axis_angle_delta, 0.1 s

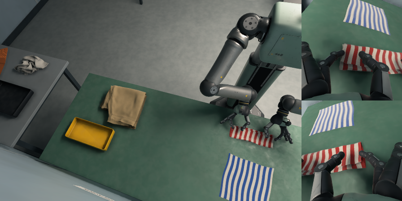R 394 -99 47, 82 6 -57, -4 -99 -16, 36, tips 0 -27 145, 23 101 131, 0 26 146, -23 99 132. L 396 101 46, 82 -7 -57, 3 -99 17, 36, tips 0 28 145, 23 -101 131, 0 -26 147, -23 -101 131. Base. Camera 951 -360 1280, -41 -24 -88, -34 94 -10

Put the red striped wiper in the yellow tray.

right position: -0.2 -0.3 0.1; gripper: 3.9; thumb: 0.0 -0.2 0.0; index: 0.0 0.2 -0.2; middle: 0.0 0.0 0.0; ring: 0.0 0.4 -0.4
left position: -0.3 0.2 0.1; gripper: 3.8; thumb: 0.0 0.1 0.0; index: 0.0 -0.1 -0.1; middle: 0.0 -0.1 0.0; ring: 0.0 -0.1 -0.1
base: 0.0 0.0 0.0
